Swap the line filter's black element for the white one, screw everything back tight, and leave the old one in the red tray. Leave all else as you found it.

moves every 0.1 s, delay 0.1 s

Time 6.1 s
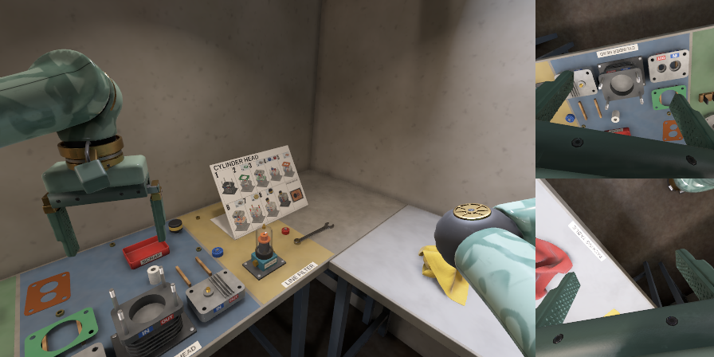C522 R632580296500600500404500471110e570550321 L445559330500600501404500470110e405521273 E484523

hold
R500499499
R501498499500499499500
R502497499499497499500 L500499499
R502495500498495498500
R503493500497494497500e499505500
R504491500497492496500e501507499
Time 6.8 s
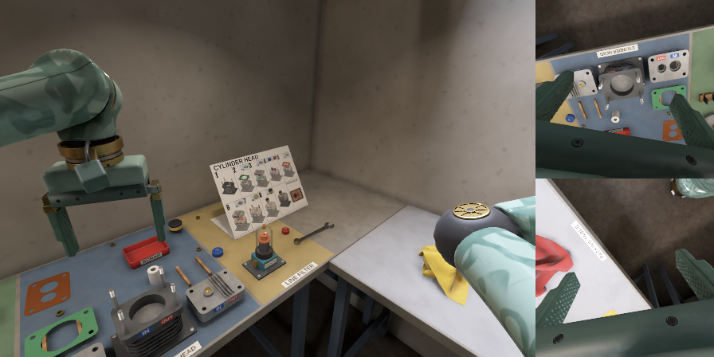C522 R633579296502600499406501466110e570550321 L445559330500600501404500470110e405521273 E484523

R505489499496490496500e502507499
R506487500495488495500e501506499
R506486500493486494500e501507499
R506483501492484494500e498507500
R505481502491483494500e500508499
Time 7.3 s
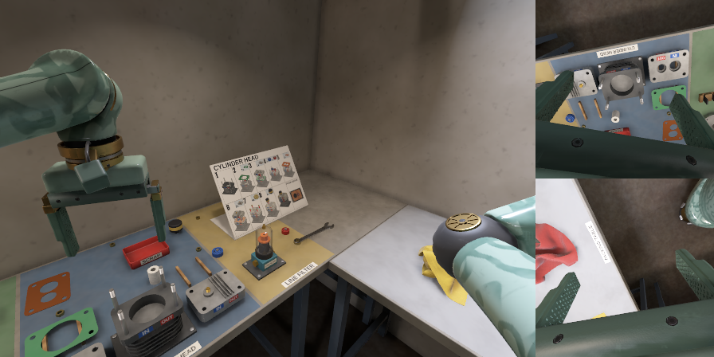C522 R636572296512599490416505446110e570553321 L445559330500600501404500470110e405521273 E484523

R505479503489481494500e500510499
R504478504487480493500e500511498
R503476506486478493500e499512498
R501474507484477494500e500512498
R500474509482476494500e501515497
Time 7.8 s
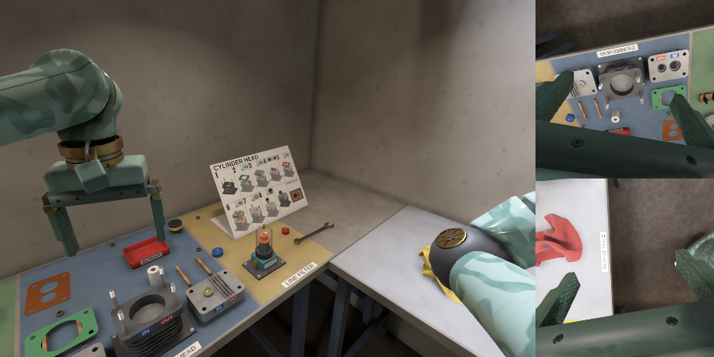C522 R638561299530593477441499419110e570558320 L445559330500600501404500470110e405521273 E484523

R497473511479476494500e499515497
R494472513477475495500e498515497
R491472515474474495500e499516496
R488473518472474496500e500517495
R485474521469475496500e499518494
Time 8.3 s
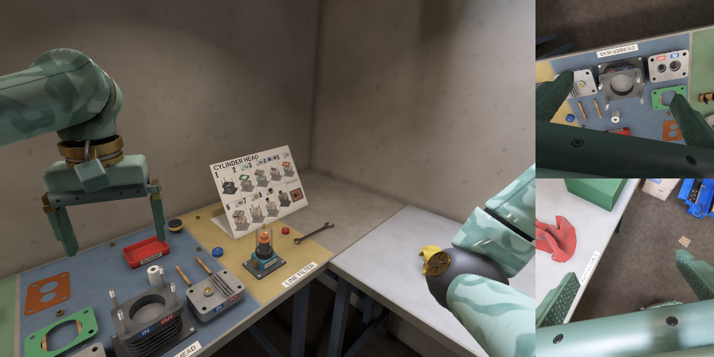C522 R636548305551577462477470407110e570566319 L445559330500600501404500470110e405521273 E484523

R481476523466476497500e499519494
R476478525463477497500e499520493
R472482527461479498500e500520492
R467485529458480498500e500521491
R463490530455482498500e500522490
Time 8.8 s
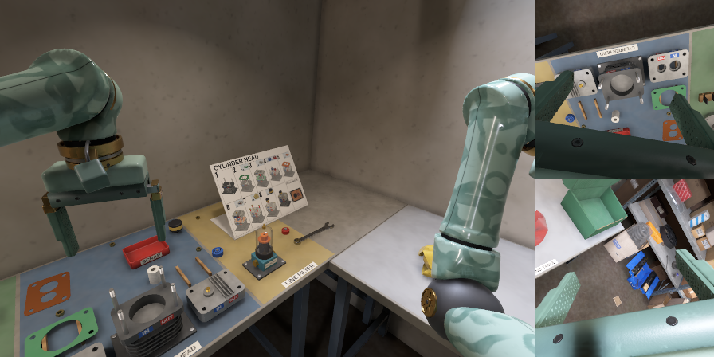C522 R625536317574545450508420440110e569575315 L445559330500600501404500470110e405521273 E484523

R460496530453485498500e500522488
R456502530451489497500e500523487
R450508529449494494500e503524485
R445512526450501486500e509524482
R443511522461505473500e517520482
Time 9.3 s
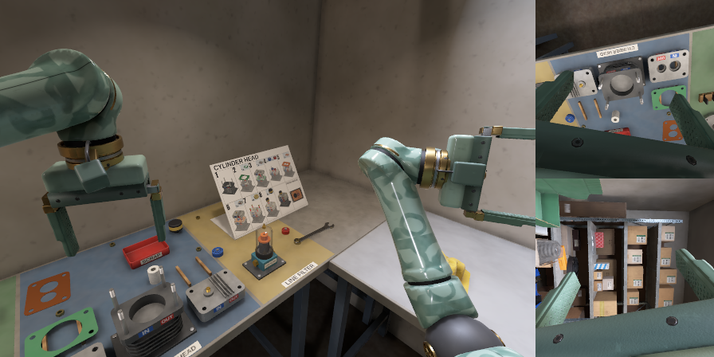C522 R599535335588489454506406534110e569587309 L445559330500600501404500470110e405521273 E484523

R442506521481498463500
R444498523501483463500
R443491528511468468500e504489507
R442490529513459473500e498486510
R441493528512455476500e497485511
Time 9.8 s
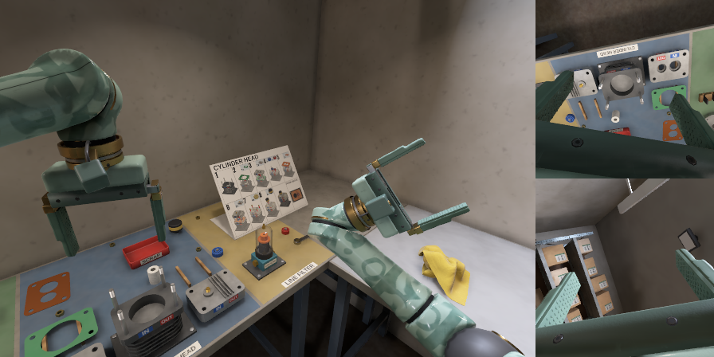C522 R569536348571434477444426538110e575591306 L445559330500600501404500470110e405521273 E484523

R446495523512456477500e501485510
R454496517513457478500e505486508
R465494509514459480500e510486506
R473493503515460482500e514487504
R477493500515460483500e515487503
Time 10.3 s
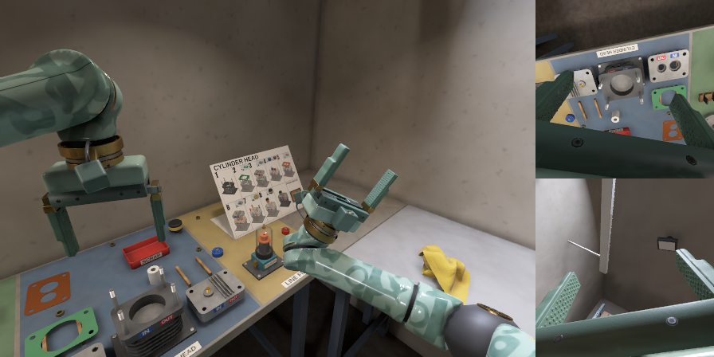C522 R546535357550413503417451474110e576584310 L445559330500600501404500470110e405521273 E484523

R480494500514460483500e516488502
R481495498512460483500e517488501
R481496493511461482500e517489500
R481494486512461481500e518488499
R480492476514462478500e519488498
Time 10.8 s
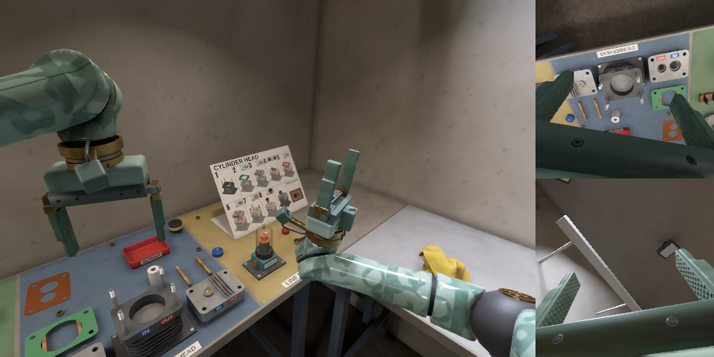C522 R533532355513401503455491411110e584578311 L445559330500600501404500470110e405521273 E484523

R479492467517462475500e520487497
R478494459519463471500e521487496
R478499456518466467500e521487495
R479506457516470464500e521487494
R480513459514473462500e520486494
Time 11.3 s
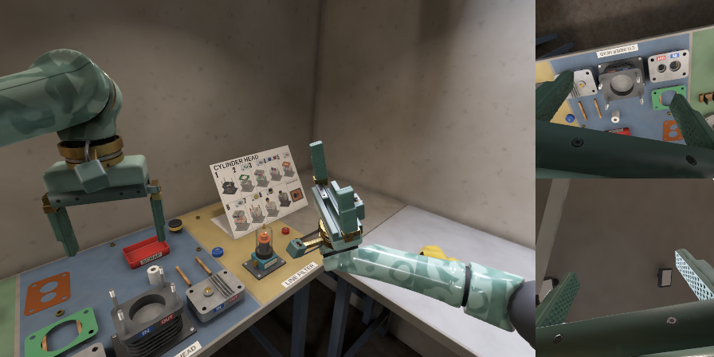C522 R522529336472409469524524406110e594571309 L445559330500600500404500470110e405521273 E484523

R482521464511477460500e519487493
R484527468509481458500e519487492
R487532471508485457500e517487493
R490538471509487457500e514487494
R493542470512487458500e509487497
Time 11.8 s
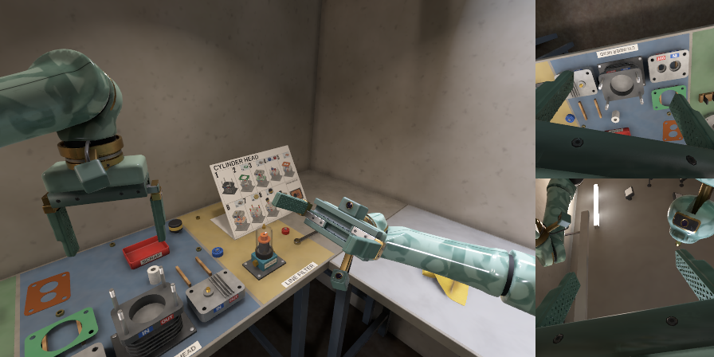C522 R514543319436453440567503426110e604565306 L445559330500600500404500470110e405521273 E484523

R497544469514487461500e505487500
R501543472516488465500e501489502
R505542477517489468500e498489504
R509540484517490469500e497489505
R511538491517493471500e498490504
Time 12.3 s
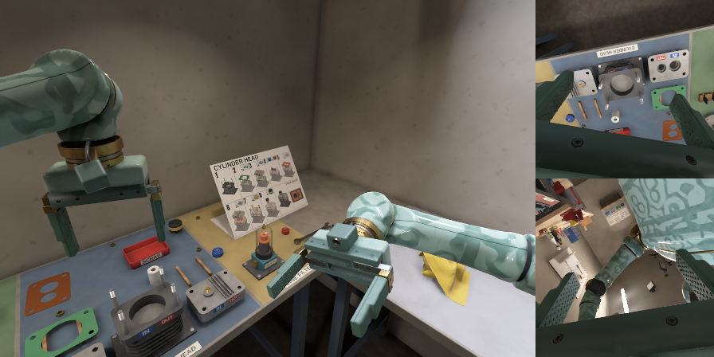C522 R514565305439514422574474438110e606559305 L445559330500600501404500470110e405521273 E484523

R513536498518496472500e497491504
R514533503518499473500e498491503
R515530508517501474500e498491503
R515526512517503476500e499491502
R515522515517504478500e497492503
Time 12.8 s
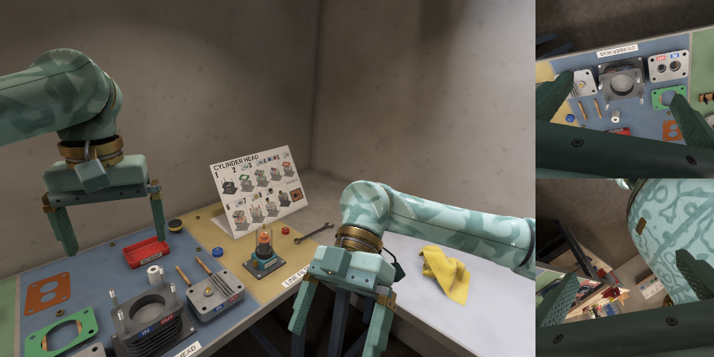C522 R521583306461562432559460430110e605554307 L445559330500600501404500470110e405521273 E484523

R515518518517505480500e497492503
R514515520517506482500e498492502
R513511520517507484500e499494501
R512507520516507486500
R511505520515507487500
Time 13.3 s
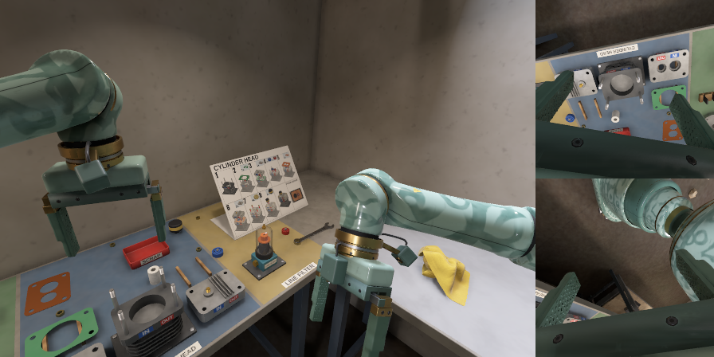C522 R528592316480589459537468413110e604551308 L445559331500600501404500470110e405521273 E484523

R511503520514508489500
R509501518513507491500e499496501
R509499517513507492500e499498501
R507499516512506493500
R506498514510506494500
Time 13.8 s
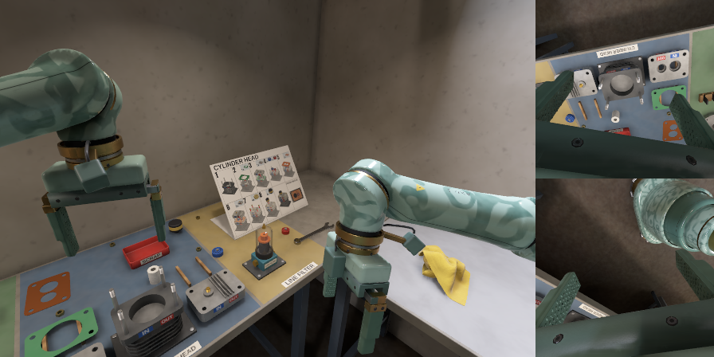C522 R533592326493598484520485403110e604547309 L445559330500600501404500470110e405521273 E484523

R505497512509505495500
R505497510507504497500
R504498508506503498500
R503498506505503498500
R501498504503502498500
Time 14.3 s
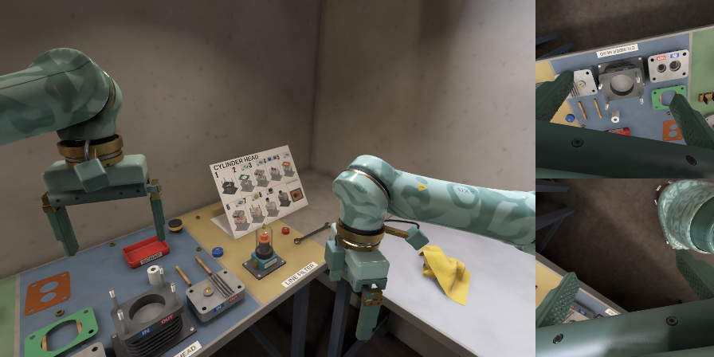C522 R535592332499600498512498401110e604545309 L445559330500600501404500470110e405521273 E484523

R500498502502501499500
R500499500
hold
hold
hold
hold
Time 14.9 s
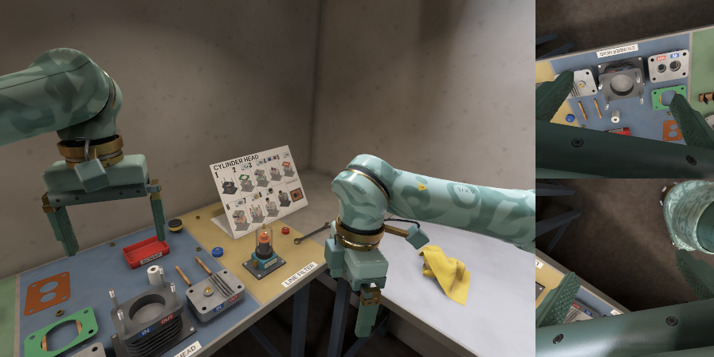C522 R535591333500600500510500401110e604545309 L445559330500600501404500470110e405521273 E484523

B502499500
B504498500
B505498500
B506497500
B509496500
B511495500
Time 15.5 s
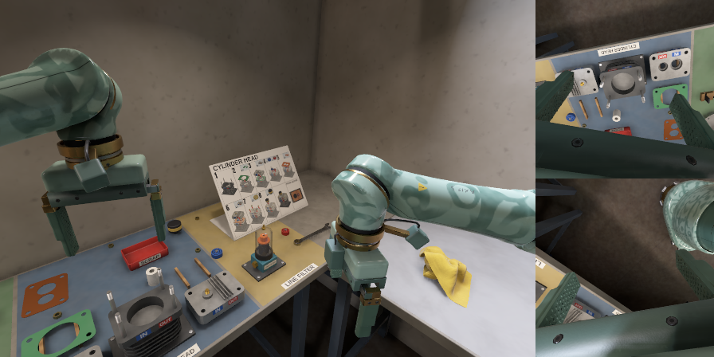C522 R535591333500600500510500401110e604545309 L445559330500600501404500470110e405521272 E484523

B512495500
B513494500
B515493499
B516492499
B518492500
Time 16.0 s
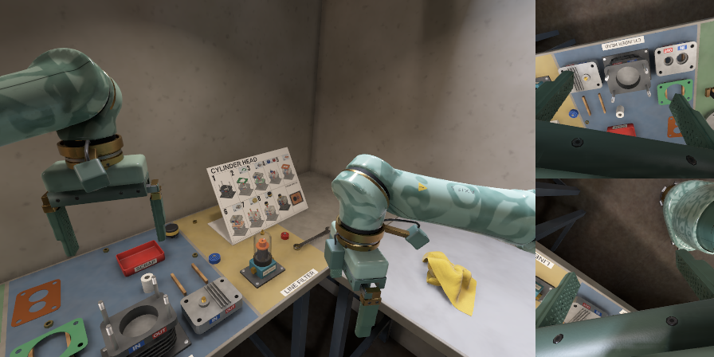C522 R535591333500600500510500401110e604545309 L445559330500600501404500470110e405521273 E484523

B519491500
B520491500
B521490500
B523490500
B524489499
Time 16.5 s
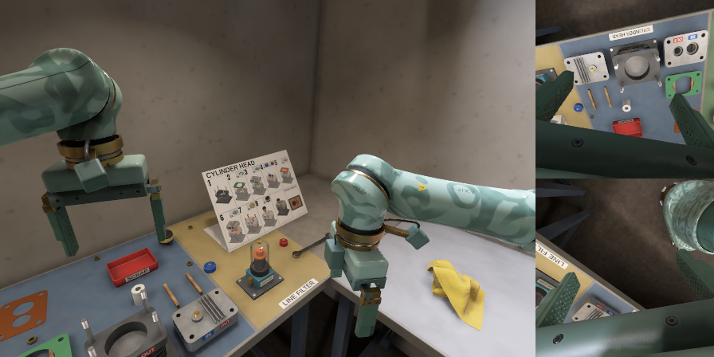C522 R535591333500600500510500401110e604545309 L445559330500600501404500470110e405521273 E484523

B525489499
B525488500
B526488500
B527488500
B528487499
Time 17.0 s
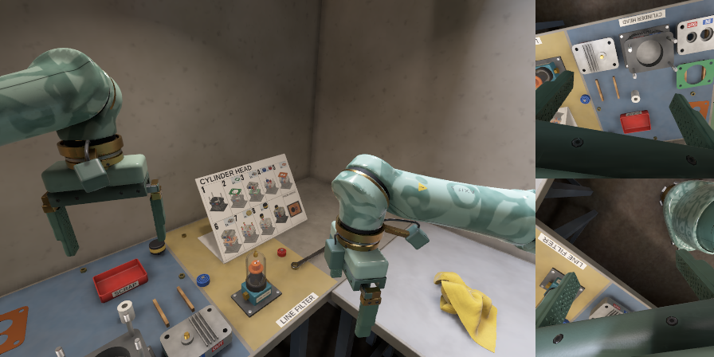C522 R535591333500600500510500401110e604545309 L445559330500600500404500470110e405521272 E484523

B528487499
B528487499
B528487500
B528487500
B529487500
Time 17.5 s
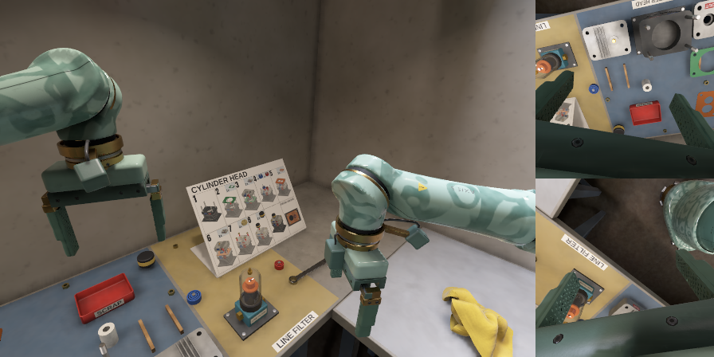C522 R535591333500600500510500401110e604545310 L445559330500600501404500470110e405521274 E484523

B529487499
B529487499
B528487500
B527487500
B527487500
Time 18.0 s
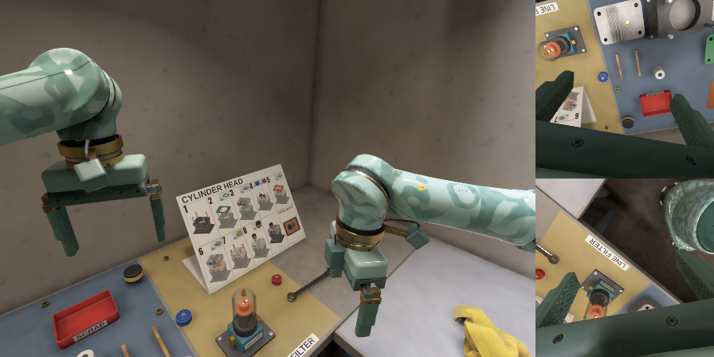C522 R535591333500600500510500401110e604545309 L445559330500600500404500470110e405521272 E484523

B526488499
B526489500
B525489500
B524489500
B523489499
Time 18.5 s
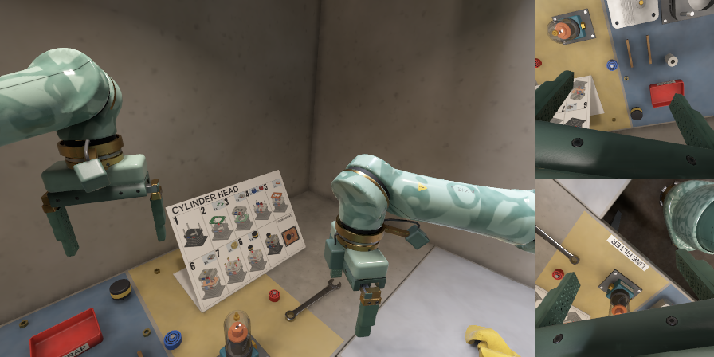C522 R535591333500600500510500401110e604545309 L445559330500600500404500470110e405521272 E484523

B522490499
B521490500
B520491500
B518492500
B517492499
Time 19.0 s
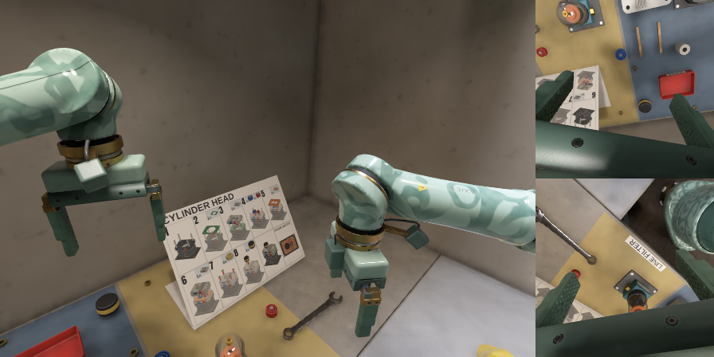C522 R535591333500600500510500401110e604545309 L445559330500600500404500470110e405521272 E484523

B515493500
B514494500
B512495500
B511495500
B509495500
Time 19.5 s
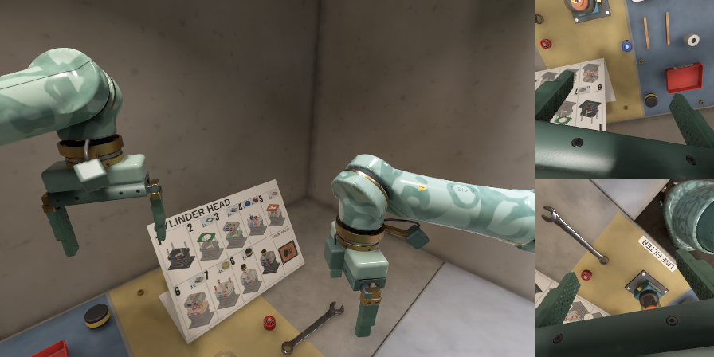C522 R535591333500600500510500401110e604545309 L445559330500600500404500470110e405521272 E484523

B507496500
B506497500
B504499500
B502499500
hold
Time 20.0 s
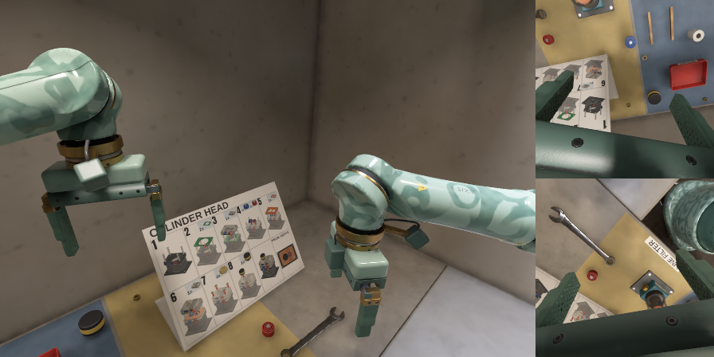C522 R535591333500600500510500401110e604545309 L445559330500600500404500470110e405521272 E484523

hold
hold
hold
E501501
E516511
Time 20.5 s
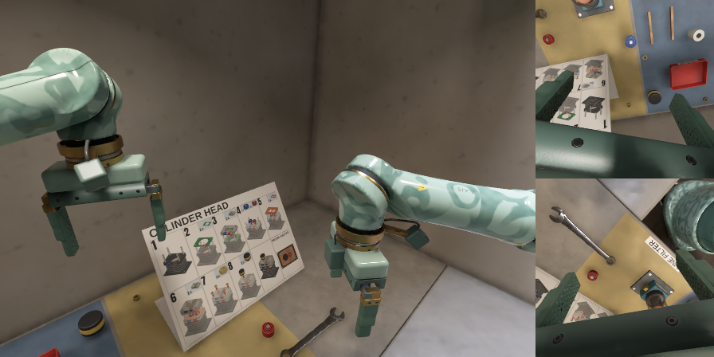C522 R535591333500600500510500401110e604545309 L445559330500600501404500470110e405521273 E484523

E545530
E579552
E605569
E613574
E599566
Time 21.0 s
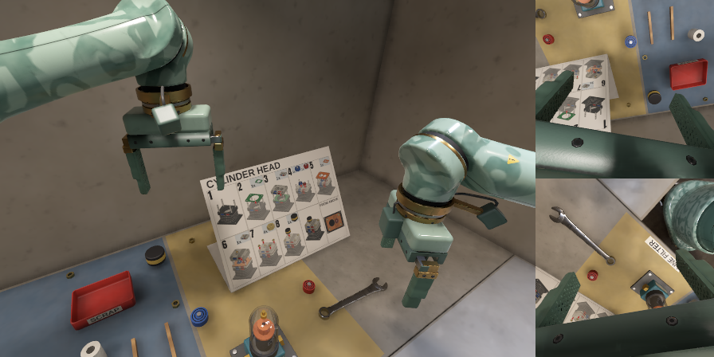C532 R561587323500600500485500401110e621541282 L473555343500600501400500496110e420517297 E498533

E568545
hold
hold
hold
hold
